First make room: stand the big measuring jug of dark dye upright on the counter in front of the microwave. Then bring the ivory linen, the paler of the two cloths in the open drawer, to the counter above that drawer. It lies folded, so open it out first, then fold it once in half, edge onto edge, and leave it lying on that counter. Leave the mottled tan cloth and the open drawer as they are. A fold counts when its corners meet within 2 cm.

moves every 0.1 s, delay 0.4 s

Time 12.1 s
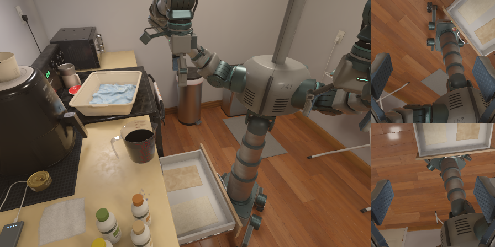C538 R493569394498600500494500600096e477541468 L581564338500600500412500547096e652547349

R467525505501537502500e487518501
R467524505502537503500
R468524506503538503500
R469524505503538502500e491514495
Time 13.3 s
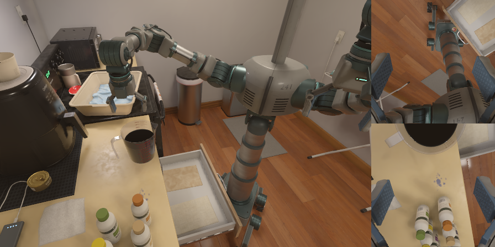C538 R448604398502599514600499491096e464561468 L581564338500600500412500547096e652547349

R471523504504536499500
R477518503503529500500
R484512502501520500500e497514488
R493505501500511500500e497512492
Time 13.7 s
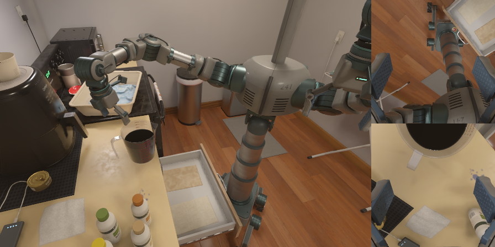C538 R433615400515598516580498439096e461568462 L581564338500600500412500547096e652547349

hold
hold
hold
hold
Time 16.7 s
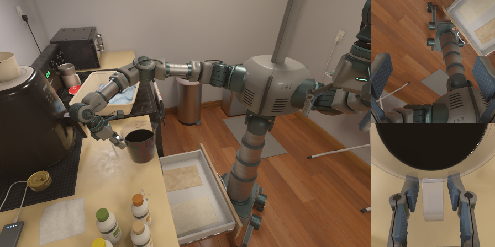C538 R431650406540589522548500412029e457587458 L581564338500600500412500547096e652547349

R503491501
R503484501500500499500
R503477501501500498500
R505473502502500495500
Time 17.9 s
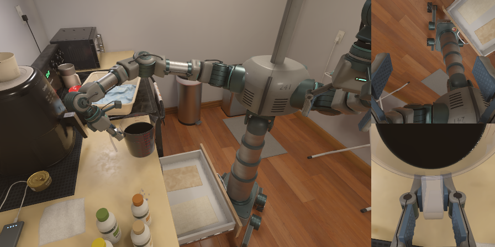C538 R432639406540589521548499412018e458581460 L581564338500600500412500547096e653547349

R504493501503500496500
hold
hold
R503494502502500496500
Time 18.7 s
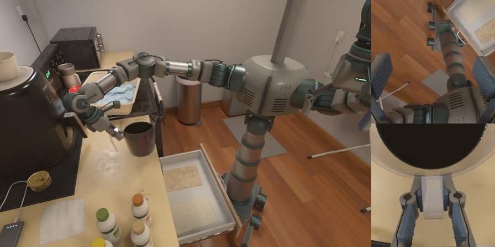C538 R431639406542588523548500412018e458582458 L581564338500600500412500547096e653547349

R520491503502490495500
R525491503503487496500
R529491504503485496500
R531490503502483495500
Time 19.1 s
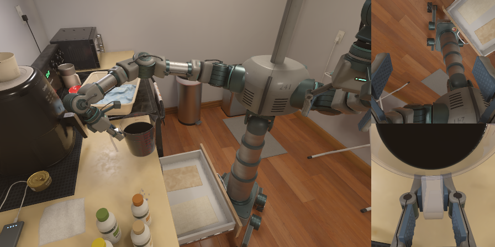C538 R433639406541588525551500414018e458582459 L581564338500600500412500547096e653547349

R531490503503482495500
R531490503503483495500e503494499
R532491503503483495500e503494498
R532491502504482496500e503495495
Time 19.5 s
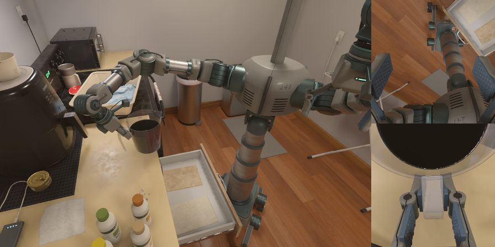C538 R443638407535588533569500427018e458580463 L581564338500600500412500547096e653547349

R531491502505482497500e503495492
R530491501504483497500e503493491
R530491500504483496500e503493489
R529492498504482497500e504492485
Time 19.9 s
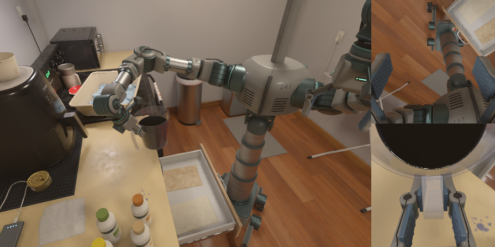C538 R456636409526588540586498449018e458578465 L581564338500600500412500547096e653547349

R529493496505482498500
R527493494505483498500
R527493491504482498500
R526494490504482499500
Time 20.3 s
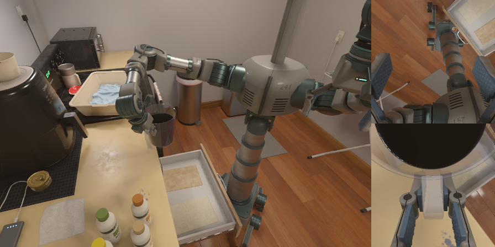C538 R469635409515588545597497474018e459575463 L581564338500600500412500547096e653547349

R525494489504483499500
R525494489504483500500
R525494489503482500500
R525494489504483500500e512490471
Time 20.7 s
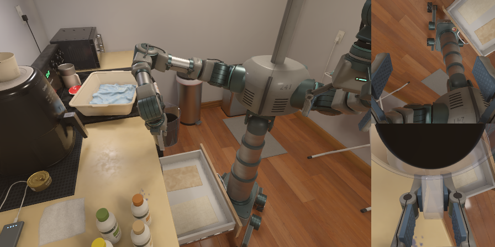C538 R480635406502588547600496502018e461572456 L581564338500600500412500547096e652547349

R526494490504483500500
R526494489504482501500
R525495489504483501500
R524494490503484502500
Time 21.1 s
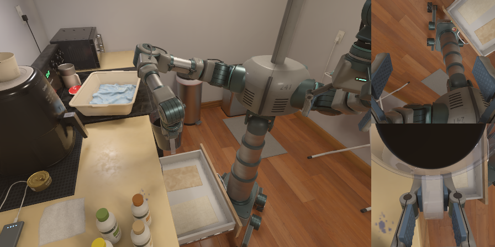C538 R490634401490589545595496530018e464570447 L581564338500600500412500547096e652547349

R521494492503486502500
R516494494503489502500
R512495496504493502500
R508495498504496502500
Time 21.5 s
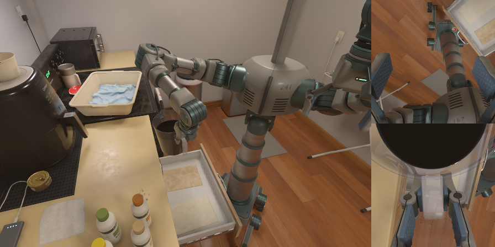C538 R500635396479589540584495554018e469567438 L581564338500600500412500547096e652547349

hold
R502494500503500505500
R501494501504500507500
R501494501504500507500
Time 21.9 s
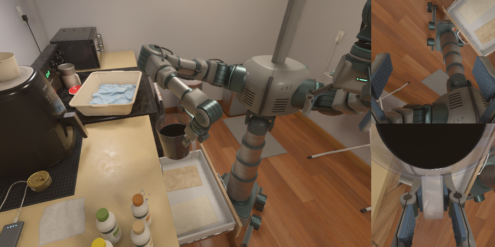C538 R506635393474589536575495566018e471567433 L581564338500600500412500547096e652547349

R502494501
R502494501504500504500
R502494501504500504500
hold
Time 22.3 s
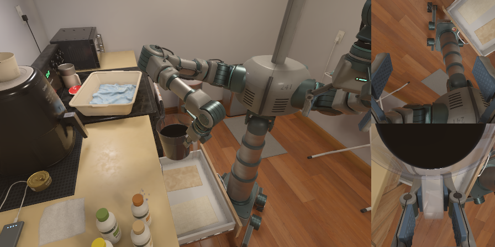C538 R506635393470588536574498567018e472566432 L581564338500600500412500547096e652547349

R502495501503500504500 B499499497
B497496490
R501494502 B494492479
B491487467
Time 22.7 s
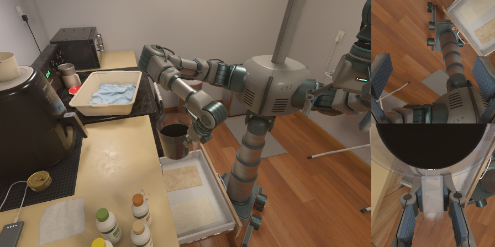C538 R506634393469588537574498567018e473566431 L581564338500600500412500547096e652547349

B488483456
B485480447
B482477438
B481475432
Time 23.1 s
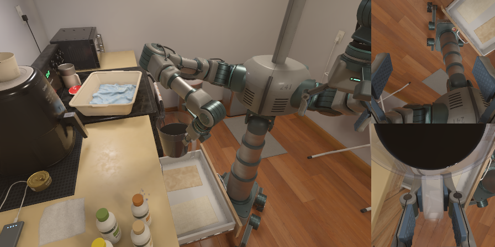C538 R504634399470587538577499563018e470566443 L576564340500600500414499551096e644547350

R502494502504500503500 B479474427
B478473425
B477472421
B477472422
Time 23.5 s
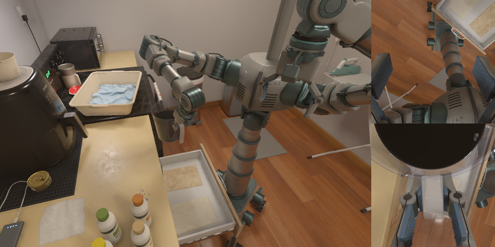C538 R491635427477588542587499549018e466566478 L552564357500600500424500565096e620546354

B478473425
R503494499504500502500 B479474428
R503494498 B480476433
R503494498505500502500 B483479442
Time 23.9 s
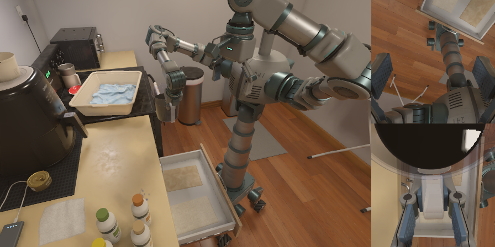C538 R483634466487588547596499528018e470566520 L526564384500600500441500581096e592547365

B486481449
B489485459
R502494496505500501500 B492489470
B495493481
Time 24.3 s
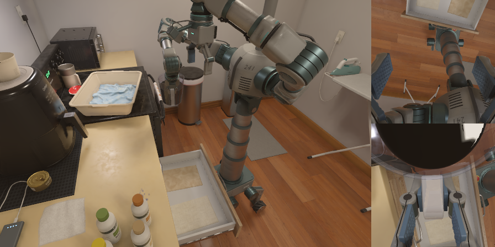C538 R484635503497588548600500507018e483566557 L509564414500600499460501591096e570547380

hold
B500495499
R502494496 B500487500
B501477500
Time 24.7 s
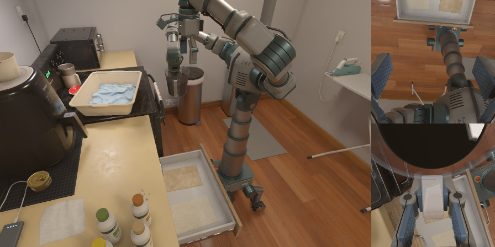C538 R488635523502588548600501495018e491566572 L502564432500600499471501596096e561547388

R500496507504500499500 B501469500
R499496511 B501460500
B502452500
R500496508504500499500 B502447500
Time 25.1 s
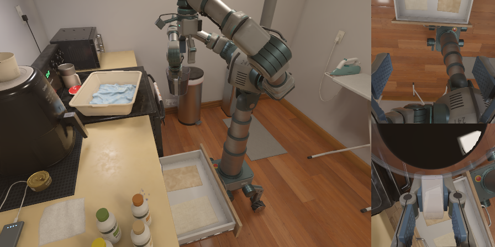C538 R488634524502587549600501495018e490566578 L502564431500600501471499596096e559547394

B502442500
R501495500505500499500 B502438500
B502435500
B502433499
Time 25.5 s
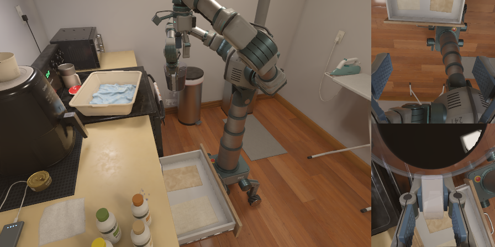C538 R480634546503588548600500495018e483566599 L494564455500600500471500596096e551546414

R503494498 B502431499
B503432500
B503433500
B502435499
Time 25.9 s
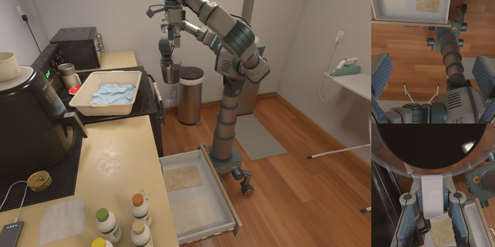C538 R472635570503587549600499495018e474566625 L486564478500600500471500596096e543546440

B502439499
B502445500
B501452500
B501457500
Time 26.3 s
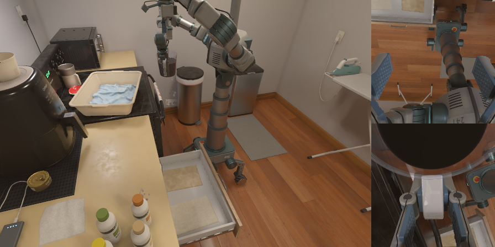C538 R462635598503587548600499495018e464566652 L476564506500600500471500596096e533547467

B501466500
B501474499
B501483499
B500492500
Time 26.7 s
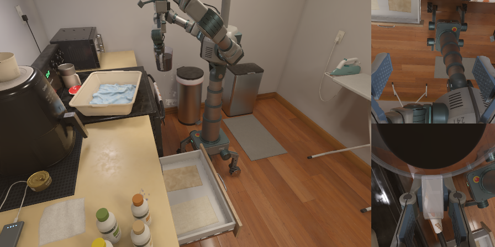C538 R454635622503588548600499494018e457566672 L468564530500600499471501596096e527547488

hold
hold
hold
hold
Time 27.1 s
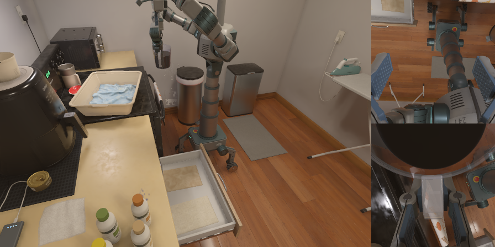C538 R451635631504588548600499494018e454566679 L465564539500600499471501596096e524547495

hold
hold
hold
hold
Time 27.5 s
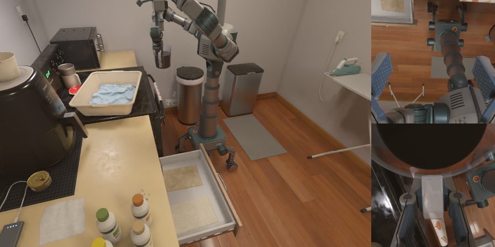C538 R452634629503587549600499494018e455566680 L466564537500600500471500596096e524547495

hold
R497495502505499500500
R491495507505497500500
R483495515505495500500
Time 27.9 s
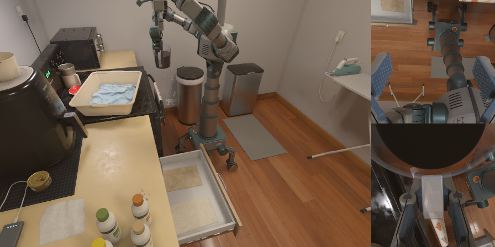C538 R452635630503588548600499494018e455566681 L465564539500600500471500596096e523547496

R475496522505493499500
R468497528505492499500
R463497533505491500500
R461496534505491500500e507506524
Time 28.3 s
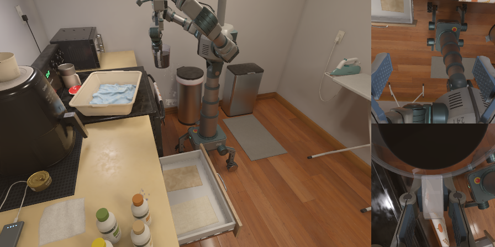C538 R448635633501587549600500498018e455567684 L465564538500600500471500596096e523547496

R461496533504490500500e507506521
R461496533505490500500e506505517
R461495532506491500500e506502514
R461495531505491501500e505503511
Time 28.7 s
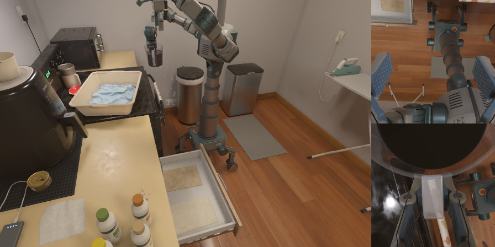C538 R433636645495587548599499512018e458571696 L465564538500600500471500596096e523547496

R460495532505490501500e505502509 L503499498
R460495532505490501500e504503507
R460494531505490502500e502504504
R461494531505490502500e501504502
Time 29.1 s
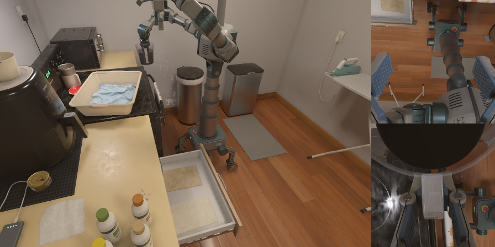C538 R415637660489588546596498527018e461575704 L465564539500600500471500596096e524547496

R461494531505490502500e500504500
R460493531505490502500e498504496
R459493531505490503500e496504493
R460494530505490503500e494505491
